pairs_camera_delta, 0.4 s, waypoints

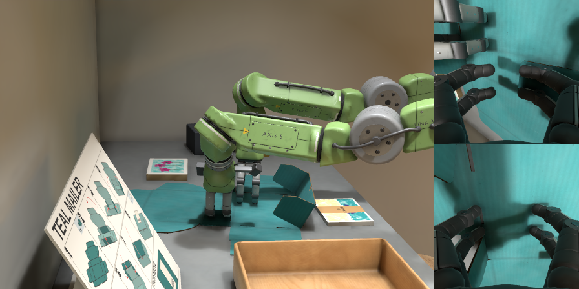R 76 119 1500, -3 97 25, -8 25 -97, 70, tips 19 -43 145, 18 43 145, -18 43 145, -18 -43 145. L 8 132 1404, 3 65 76, -8 76 -64, 29, tips 18 23 130, 18 -23 131, -18 -23 130, -18 24 131. Base. Camera 517, 2 -97 -26

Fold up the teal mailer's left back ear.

R: position x=+3 y=+20 z=+4 rotation rx=+0.3 ry=+0.2 rz=-0.6 grip=+12 thumb thumb_x=-1 thumb_y=+0 thumb_z=-1 index index_x=+0 index_y=+12 index_z=+2 middle middle_x=+0 middle_y=+0 middle_z=+0 ring ring_x=+0 ring_y=-3 ring_z=+2 | L: position x=-3 y=-3 z=-4 rotation rx=-1.8 ry=-0.1 rz=+0.0 grip=+1 thumb thumb_x=+0 thumb_y=+1 thumb_z=+1 index index_x=+0 index_y=+0 index_z=+0 middle middle_x=+0 middle_y=+0 middle_z=+0 ring ring_x=+0 ring_y=+0 ring_z=+0 | base forward=+0 left=+0 turn_left=+0.0
